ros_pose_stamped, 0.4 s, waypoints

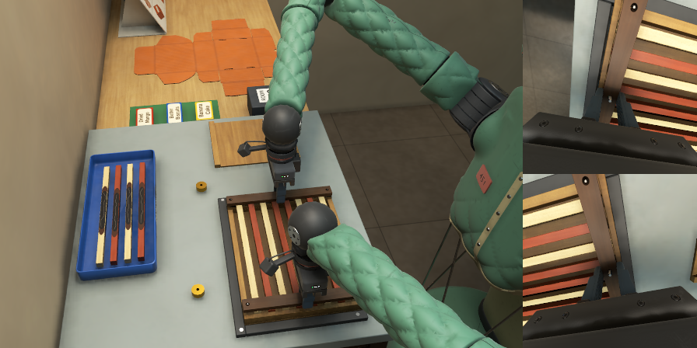R 645 -120 48, 0 0 -100, -3 -100 0, 25. L 654 184 48, 0 0 -100, -3 -100 0, 25. Camera 865 814 966, -14 -73 -67, -98 18 0
right_pose: {position: {x: 0.6452, y: -0.1199, z: 0.0479}, orientation: {x: 1.000, y: -0.014, z: 0.001, w: 0.001}}
right_gripper: {position: 0.0247}
left_pose: {position: {x: 0.6537, y: 0.1843, z: 0.0481}, orientation: {x: 1.000, y: -0.016, z: 0.000, w: 0.002}}
left_gripper: {position: 0.0247}

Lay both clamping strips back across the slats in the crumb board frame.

right_pose: {position: {x: 0.6453, y: -0.1197, z: 0.0479}, orientation: {x: 1.000, y: -0.014, z: 0.002, w: 0.001}}
right_gripper: {position: 0.0397}
left_pose: {position: {x: 0.6536, y: 0.1844, z: 0.0476}, orientation: {x: 1.000, y: -0.017, z: -0.002, w: 0.002}}
left_gripper: {position: 0.0397}
